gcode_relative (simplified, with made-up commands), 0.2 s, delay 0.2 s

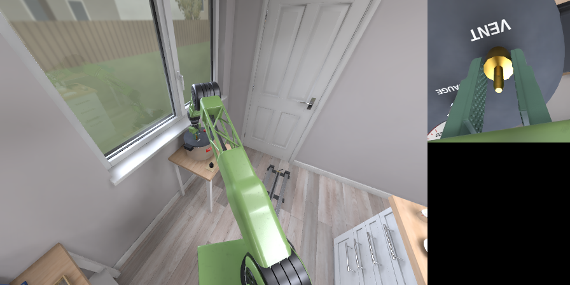R 1034 203 232, 0 0 -100, -75 66 0, 26. Base. Head -8 41. Camera 24 183 1048, 75 -10 -66, -14 -99 0

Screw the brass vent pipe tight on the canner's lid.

G91 G1 X0.0 Y0.0 Z0.0 A0.0 B0.0 C-6.6 S0.0
